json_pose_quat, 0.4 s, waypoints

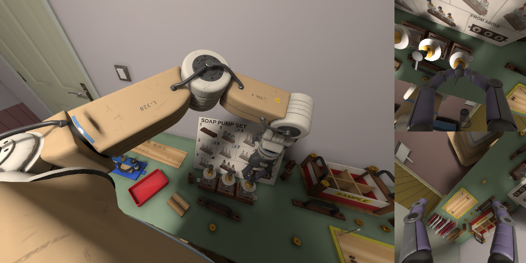R 282 -316 355, 0 0 -100, 50 87 0, 126, tips 0 -74 146, 0 74 147. L 422 36 157, 0 0 -100, 69 -72 0, 14, tips 0 14 145, 0 -17 146. Base. Head 38 42. Camera 90 49 622, 59 45 -67, 61 -79 0
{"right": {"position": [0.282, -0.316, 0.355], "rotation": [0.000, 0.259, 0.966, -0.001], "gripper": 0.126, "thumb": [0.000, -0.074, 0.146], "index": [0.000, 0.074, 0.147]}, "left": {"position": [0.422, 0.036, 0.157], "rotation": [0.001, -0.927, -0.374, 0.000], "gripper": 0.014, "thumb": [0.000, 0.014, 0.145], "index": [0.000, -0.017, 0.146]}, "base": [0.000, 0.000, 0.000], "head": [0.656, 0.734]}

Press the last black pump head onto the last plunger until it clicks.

{"right": {"rotation": [0.000, 0.252, 0.968, -0.003]}, "left": {"position": [0.420, 0.035, 0.149], "rotation": [0.000, -0.928, -0.372, 0.000], "gripper": 0.000, "thumb": [0.000, -0.015, 0.127], "index": [0.000, 0.028, 0.115]}, "base": [0.000, 0.001, 0.000]}
